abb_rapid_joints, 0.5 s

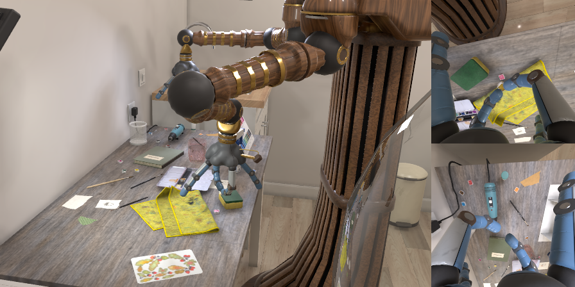R joints 87 81 -91 96 81 -90 -115, 561 -661 214, 0 0 -100, -55 84 0, 21, tips 0 -20 163, 144 0 160, 0 20 163, -146 0 157. L joints 42 84 -127 144 53 -76 44, 358 136 84, 5 2 -100, -42 91 -1, 9, tips 0 14 163, 137 0 165, 0 -15 163, -137 0 164. Torso joints 345. Base. Camera 342 1567 749, 3 -95 -33, -100 -4 3
T_ROB_R: MoveAbsJ [87.1,81.5,-90.9,95.6,81.4,-90.0,-114.6], vmax, fine, tool0;
T_ROB_R: g_MoveTo 20.5;
T_ROB_R: Set_thumb [0.0,-20.2,162.6];
T_ROB_R: Set_index [143.5,0.0,159.8];
T_ROB_R: Set_middle [-0.1,20.0,162.8];
T_ROB_R: Set_ring [-145.9,0.0,157.5];
T_ROB_L: MoveAbsJ [42.3,84.2,-127.2,143.7,52.6,-75.8,44.0], vmax, fine, tool0;
T_ROB_L: g_MoveTo 9.3;
T_ROB_L: Set_thumb [0.0,14.2,163.1];
T_ROB_L: Set_index [136.9,0.0,164.6];
T_ROB_L: Set_middle [0.1,-14.7,162.8];
T_ROB_L: Set_ring [-137.4,0.0,164.4];
Set_torso [345.4];
Set_base [0.0,0.0,0.0];

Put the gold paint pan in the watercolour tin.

T_ROB_R: MoveAbsJ [87.2,81.5,-90.9,95.8,81.4,-90.0,-114.4], vmax, fine, tool0;
T_ROB_R: Set_thumb [0.0,-19.9,161.9];
T_ROB_R: Set_index [147.4,0.0,155.9];
T_ROB_R: Set_middle [-0.1,19.8,162.4];
T_ROB_R: Set_ring [-146.4,0.0,157.5];
T_ROB_L: MoveAbsJ [28.3,86.2,-117.9,127.4,66.5,-66.1,16.7], vmax, fine, tool0;
T_ROB_L: g_MoveTo 5.6;
T_ROB_L: Set_thumb [0.0,12.9,162.5];
T_ROB_L: Set_index [136.6,0.0,164.8];
T_ROB_L: Set_middle [0.1,-11.8,161.0];
T_ROB_L: Set_ring [-137.1,0.0,164.6];
Set_base [0.0,0.1,0.0];
